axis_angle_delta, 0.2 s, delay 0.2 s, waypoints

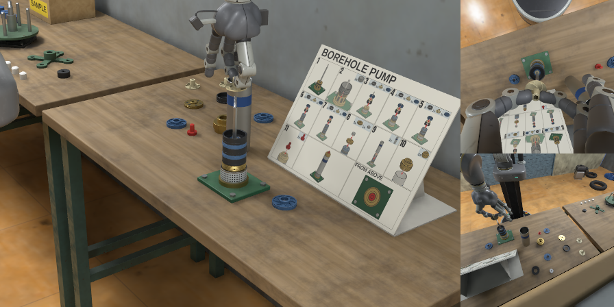R 613 -63 248, 0 0 -100, 9 100 0, 10, tips 0 -20 157, 30 94 177, 0 13 159, -30 96 176. Base. Camera -5 -1420 806, 37 82 -44, 92 -40 2

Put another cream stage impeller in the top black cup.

position: 0.1 0.2 -1.2; rotation: 0.04 -0.02 1.00 7.6; gripper: 0.0; thumb: 0.0 0.3 -0.1; index: 0.0 0.0 0.0; middle: 0.0 -0.5 -0.2; ring: 0.0 0.0 0.0
